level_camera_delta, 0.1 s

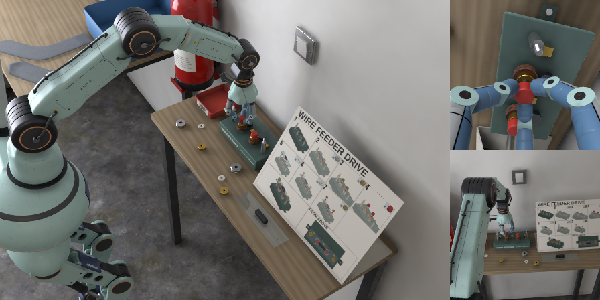R 65 1258 1312, 1 100 0, 97 -1 24, 15, tips 0 -16 146, 13 7 146, -14 8 146. Base. Camera 1361, 0 73 68, 100 -1 0

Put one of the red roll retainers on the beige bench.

R496489498500499501485t500517491i478488486m523487485
